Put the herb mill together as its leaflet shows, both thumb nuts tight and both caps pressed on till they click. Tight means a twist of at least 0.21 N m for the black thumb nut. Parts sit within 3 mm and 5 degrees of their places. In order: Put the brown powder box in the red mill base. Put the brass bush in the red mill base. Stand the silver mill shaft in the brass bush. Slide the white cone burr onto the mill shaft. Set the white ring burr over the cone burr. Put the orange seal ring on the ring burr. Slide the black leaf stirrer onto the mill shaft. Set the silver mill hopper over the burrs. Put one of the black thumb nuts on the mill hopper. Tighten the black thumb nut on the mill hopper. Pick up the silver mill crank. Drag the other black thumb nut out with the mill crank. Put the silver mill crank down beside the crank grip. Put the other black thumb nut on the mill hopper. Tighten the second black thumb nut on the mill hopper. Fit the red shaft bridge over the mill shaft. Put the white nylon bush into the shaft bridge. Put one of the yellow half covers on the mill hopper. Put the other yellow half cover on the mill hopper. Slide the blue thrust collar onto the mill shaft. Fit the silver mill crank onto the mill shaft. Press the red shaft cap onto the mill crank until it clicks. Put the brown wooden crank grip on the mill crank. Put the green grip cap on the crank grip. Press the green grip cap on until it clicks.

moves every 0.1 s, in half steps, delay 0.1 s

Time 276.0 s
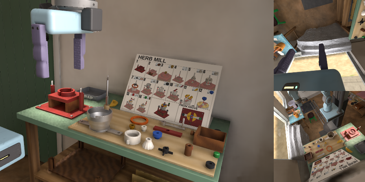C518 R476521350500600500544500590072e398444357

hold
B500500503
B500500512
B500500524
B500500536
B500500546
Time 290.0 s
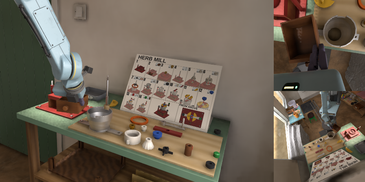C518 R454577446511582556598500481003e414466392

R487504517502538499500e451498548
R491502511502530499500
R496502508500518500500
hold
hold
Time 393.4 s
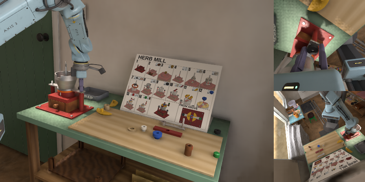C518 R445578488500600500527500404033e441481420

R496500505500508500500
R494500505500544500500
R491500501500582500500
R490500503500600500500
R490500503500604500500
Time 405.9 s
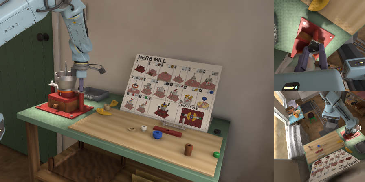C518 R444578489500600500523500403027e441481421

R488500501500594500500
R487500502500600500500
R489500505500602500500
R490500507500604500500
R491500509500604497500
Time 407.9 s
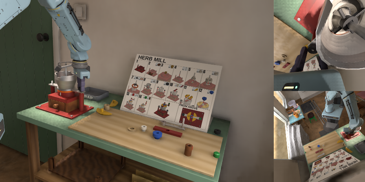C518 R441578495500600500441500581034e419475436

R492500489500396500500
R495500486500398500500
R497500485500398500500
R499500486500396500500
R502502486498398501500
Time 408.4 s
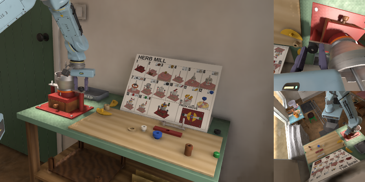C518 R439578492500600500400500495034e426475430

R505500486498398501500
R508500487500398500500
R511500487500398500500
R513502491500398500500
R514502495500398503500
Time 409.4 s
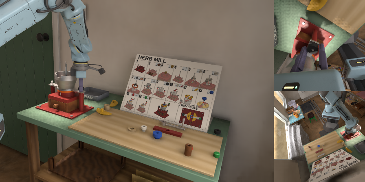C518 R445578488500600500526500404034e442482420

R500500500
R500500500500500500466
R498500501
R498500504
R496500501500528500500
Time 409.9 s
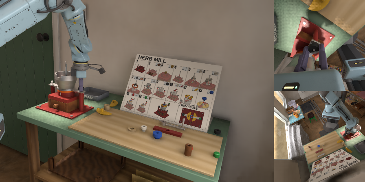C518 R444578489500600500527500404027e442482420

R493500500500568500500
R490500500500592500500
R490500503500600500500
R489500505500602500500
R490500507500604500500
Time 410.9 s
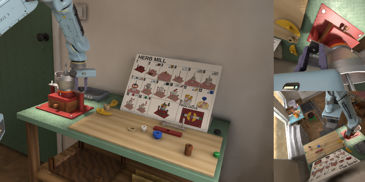C518 R440578492499600500401499486027e429476429

R503498510500602497500e477496519
R504498509499604498500e477498519
R506498508500604500500
R507498507500602500500
R507498507499602498500
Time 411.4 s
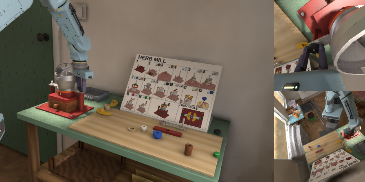C518 R442578495500600501433499575027e422475434

R505498504500578500515
R501498504500538500507
R497498502497486500500
R492500499497434500500
R488500494500406500500
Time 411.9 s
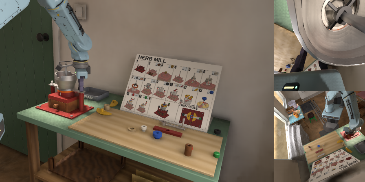C518 R442578496500600500460500592034e418475437

R489500491500398500500
R492500489500396500500
R495502486500398500500
R497500485500398500500
R498500487498398501500
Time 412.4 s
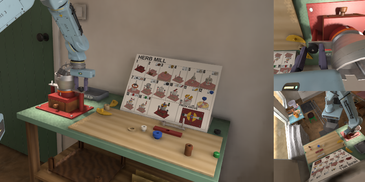C518 R440578493500600500402500519034e424475432

R502500486498398501500
R505500486501396502500
R508500487501398502500
R509502489500398500500
R511502492500396500500e535516477
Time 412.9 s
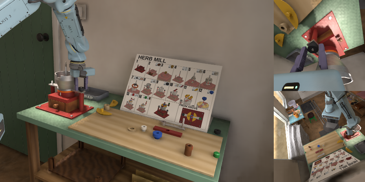C518 R441578489500600500430500429034e432476425

R513500493500398500500e536518479
R516500495498400501500
R514500499498402501500
R511500502500422500500
R506500501500460500500
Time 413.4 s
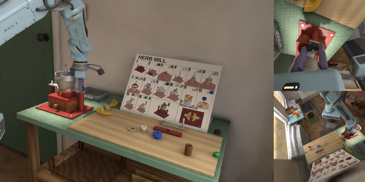C518 R444578488500600500517500401034e441481420

hold
hold
hold
R498500501500500500466
R498500504500506500500
R495500504500542500500
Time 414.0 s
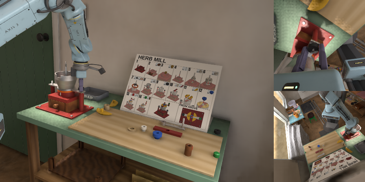C518 R444578489500600500526500404028e442482420

R491500501502580499500
R490500503502598499500
R490498503500602500500
R491498504500602500500
R492498506500602500500
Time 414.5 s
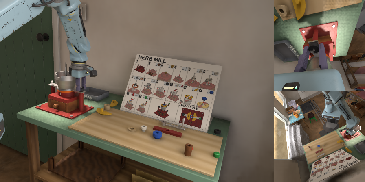C518 R442578489500600500450500413027e437478423

R493498507499604498500e473490517
R494498509499604498500
R497498510500602497500
R500498510500602497500
R501498509500604500500
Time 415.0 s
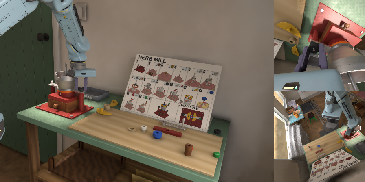C518 R440578492500600500400500493027e429476429

R501498509500604500500
R506498508499602498500
R506498508499602498500
R506498505499604498500
R508498504500598500514
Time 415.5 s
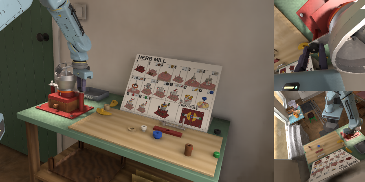C518 R442578495500600501439499579027e421475435

R504498502500564500507
R500498503499518498500
R496498501497464500500
R489500498498420501500
R488500494500400500500
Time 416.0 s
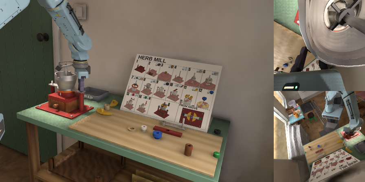C518 R442578496500600500454500589034e418475437

R489500491500398500500
R492500489500398500500
R494502485498396501500e534504473
R497500485498396501500
R501500484501398502500
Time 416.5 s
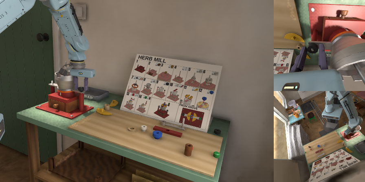C518 R439578493500600500401500511034e425475431

R502500486501398502500
R507500485500398500500
R509502489500398500500
R510500490500398500500
R513500493500398500500
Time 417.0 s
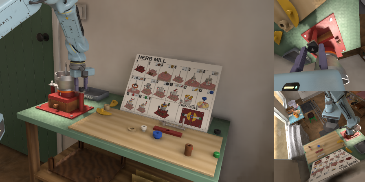C518 R441578489500600500429500430034e434477425

R514500495498398501500
R515500497498400501500
R514500499500404500500
R510502500500436500500
R503502500500474500500
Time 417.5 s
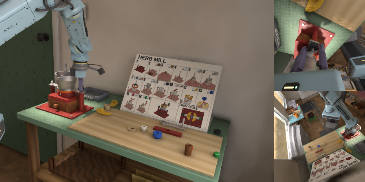C518 R445578488500600500522500402034e441481420

hold
hold
R500498503501502502466
R497498507500508500500
R495500504500542500500
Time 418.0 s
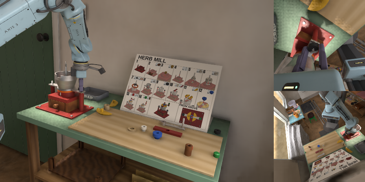C518 R444578489500600501526501403028e442482420

R491500501500578500500e487492509
R490500503500598500500
R490500503500602500500
R491500504500602500500
R492500506500602500500
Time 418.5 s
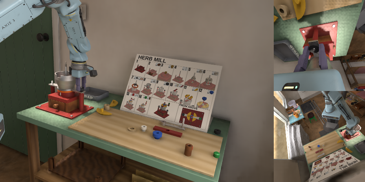C518 R442578489499600500450500413027e437479423

R493500507499604498500
R494500509499604498500
R497500510499602498500
R498500511499604498500
R501500512499604498500
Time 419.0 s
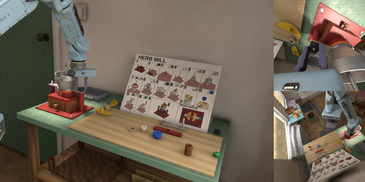C518 R440578492499600500400499493027e429476429

R503500510499604498500
R504500509499602498500
R506500508499602498500
R507500507499604498500
R508500504499598498515e479500515
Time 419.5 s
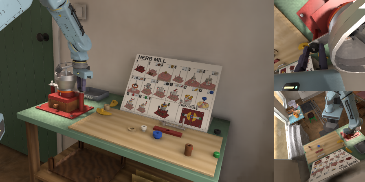C518 R442578495499600500439500580027e421475435

R505500504499562498507
R502500503500518500500
R494500502500464500500
R489498498500420500500
R488498494500400500500
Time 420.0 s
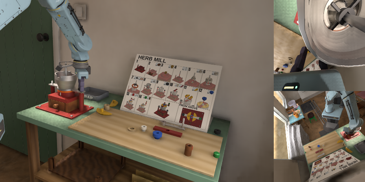C518 R442578496500600500454500589034e419475437

R490500490500396500500
R492500489500396500500
R495500486500398500500
R497500485500398500500
R501502484500398500500
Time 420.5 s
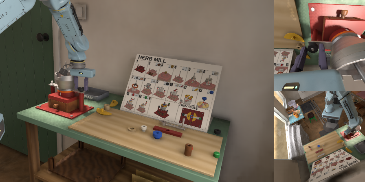C518 R440578493500600500401500511034e426475431

R504502485500398500500
R505500486500398500500
R506500488498398501500
R510500490498398501500
R514500492501398502500e537518476
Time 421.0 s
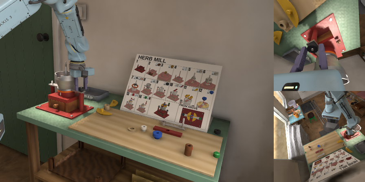C518 R440578489500600500429500430034e433477425

R514500495501398502500e536520479
R515500497500400500500e531520485
R513502501500406500500
R510500500500436500500
R504500499500474500500
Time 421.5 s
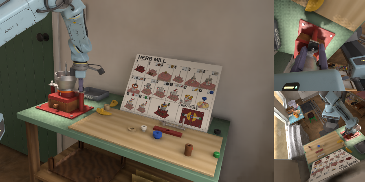C518 R444578488500600500522500402034e442481420

R500500500
hold
R500500500500500500466
R500500503
R497500507500504500500
R494500505498536501500e469482522
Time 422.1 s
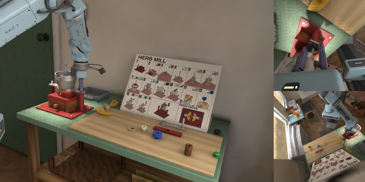C518 R445578488500600501527500404029e443482419

R491500501500578500500e446466531
R490500503500600500500e452470525
R488500504500606500500e461480521
R489500505499606498500
R490500507499608498500
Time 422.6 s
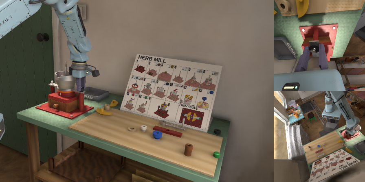C518 R442578489499600500460500408026e433476425

R491500509500602500500
R494500509500590500500
R496500508499576498500
R497498507499564498500
R497498507500556500500
